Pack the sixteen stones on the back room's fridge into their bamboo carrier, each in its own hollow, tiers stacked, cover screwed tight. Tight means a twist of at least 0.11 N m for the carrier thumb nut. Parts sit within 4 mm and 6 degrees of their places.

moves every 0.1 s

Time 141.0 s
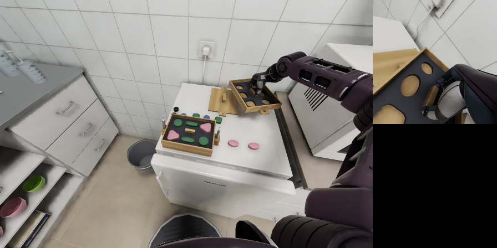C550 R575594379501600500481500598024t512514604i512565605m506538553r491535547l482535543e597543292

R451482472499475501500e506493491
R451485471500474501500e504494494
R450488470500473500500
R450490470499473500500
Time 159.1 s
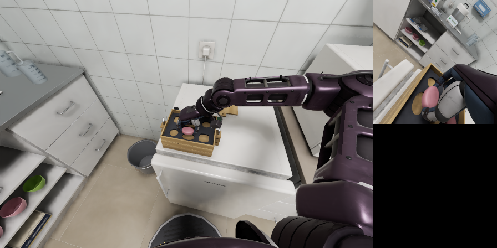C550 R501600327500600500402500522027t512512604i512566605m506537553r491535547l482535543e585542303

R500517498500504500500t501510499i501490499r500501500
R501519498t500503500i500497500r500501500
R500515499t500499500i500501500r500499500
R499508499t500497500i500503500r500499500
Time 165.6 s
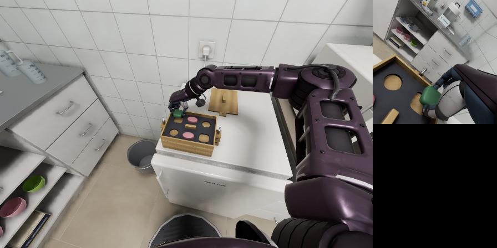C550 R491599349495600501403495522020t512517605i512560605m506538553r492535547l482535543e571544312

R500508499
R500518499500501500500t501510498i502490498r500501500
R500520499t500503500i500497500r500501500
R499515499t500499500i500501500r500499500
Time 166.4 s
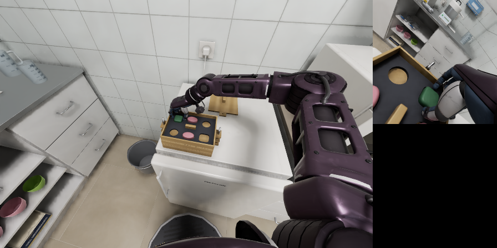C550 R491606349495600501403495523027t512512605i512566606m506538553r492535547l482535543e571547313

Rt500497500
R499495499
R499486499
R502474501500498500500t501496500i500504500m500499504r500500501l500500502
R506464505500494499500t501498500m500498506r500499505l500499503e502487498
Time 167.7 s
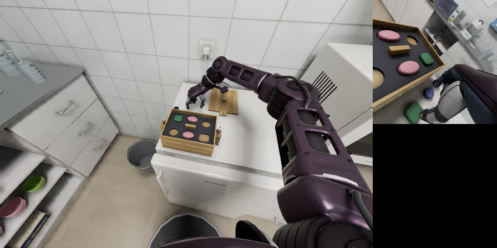C550 R510607366499600499401499483032t513508605i512569605m505536562r492534555l482533549e564556315

R507515505l500499501
R503507501
R500502499500500499500
hold
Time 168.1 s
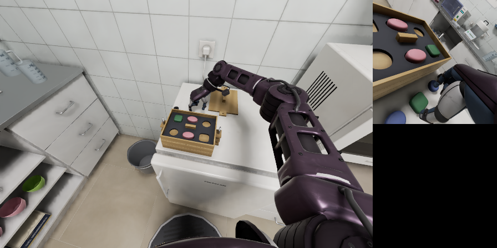C550 R512611368500600500402500480032t513508605i512569605m505536562r492534556l482533550e561558316

hold
R499507500
R500516499
R500522499
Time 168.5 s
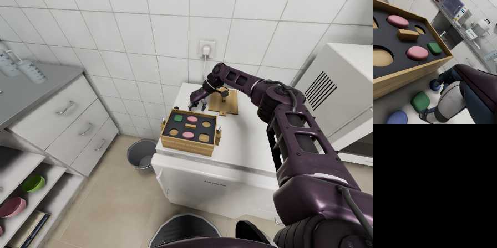C550 R512615368500600499402500480032t513508605i512569605m505536562r492534556l482532550e560560316

R499523499t500505500i500495500e494510499
R499518499
R499513499i500495500
Rt500504500i500494500
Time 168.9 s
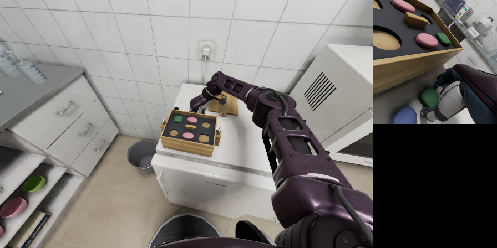C550 R512623368500600499402500480025t513513605i512565606m505536562r492534556l482532550e558564316

Rt500504500i500494500
Rt500504500i500494500
Rt500501500i500497500
Rt500506499i501493499m500500499r500500499l500500499
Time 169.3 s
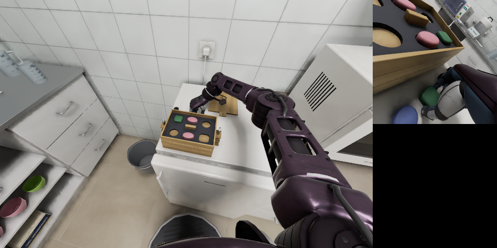C550 R512624368500600500402500480022t513514605i512562606m505536562r492534556l482532550e558565316

R499500499t501511498i502489497m500500497r500500497l501500498
Rt501513498i502487497
R499494498t501514497i501487497m500500497l501501498
R499483498m500500497r500500498l501500498
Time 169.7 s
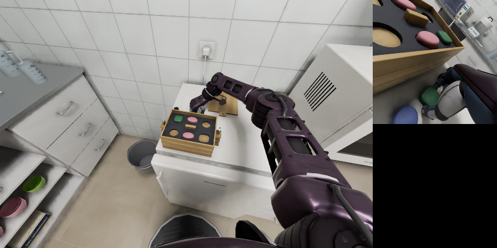C550 R512624368500600500402500480020t513515605i513560605m505536560r492534553l482533548e558564316

R500469499r500500498
R500456499m500500497r500500498l500500498
R499451494e514473498
R500452485500501499500t501513498m500500497r500500498l500500498e523470494
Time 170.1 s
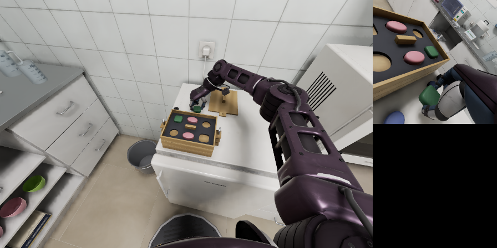C550 R512611368500600500402500480020t513516604i512560605m505536556r492534551l483533546e562556316

R502462471500503498500
R503474456500504497500
R504487446500506497500i502487497m500501499r500501498l500501499
R504494442500507496500e541486474
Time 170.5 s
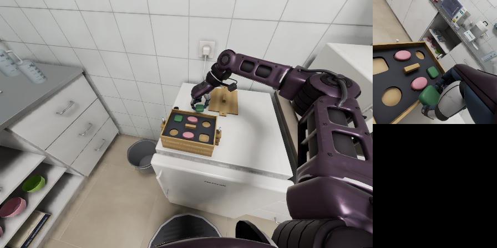C550 R514596352504600501401504485020t513516605i512560605m505537554r492534549l482533544e578547309

R504499442500507496500
R503502444500506496500
R503505452500505497500
R502506464
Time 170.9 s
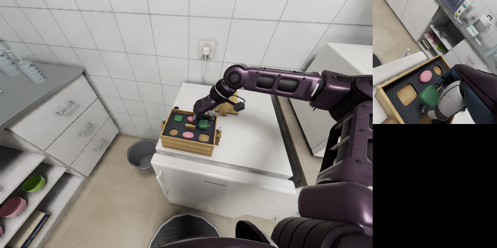C550 R516597331510600502401510494020t513516605i513560605m505537553r492534548l482534544e590544300

R501505477499502499500
hold
R499501497499500500500
hold
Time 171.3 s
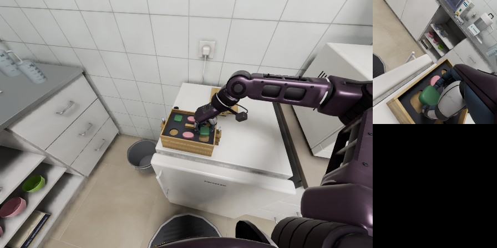C550 R516598325510599501401510496020t513516605i513560605m505537553r492534548l482534544e592544298

hold
R500509499500503500500
R500518499500506500500t501510498i501490498r500501499l500501499
R500520499500506500500t500503500i500497500l500501500
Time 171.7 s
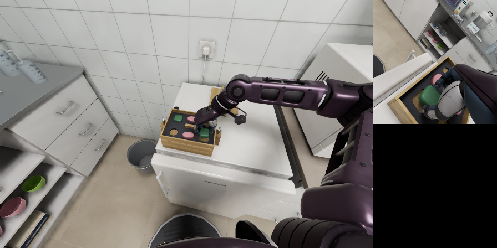C550 R516602325510599500401510500021t513516605i513560605m505537553r492535548l482534544e593546298

R499514499t500499500i500501500r500499500l500500501e499502501
R499507499t500497500i500503500r500499501l500499501
Rt500495500i500505500
Ri500506500m500499504r500500502l501499502
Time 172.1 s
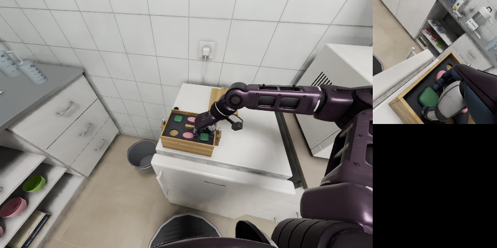C550 R516606325510600500401510502024t512514605i512562606m505537553r492534548l482534544e593547298

Rt500498500m500499506r500501504l501498502
R499500500i500504500m500499506r500500504l500499504
R499495500t500501500m500500505l500500503
R499486500r500500502
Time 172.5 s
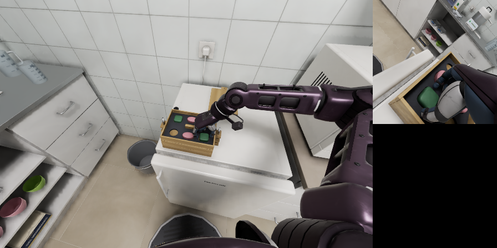C550 R516606325510600500401510502028t512511605i513567606m505536559r492534552l482532547e593547298

R501477508r500500502l501500501
R504474522500499501500i500499500m500500501l500500502
R507477536500499502500r500500502
R510482545500499502500
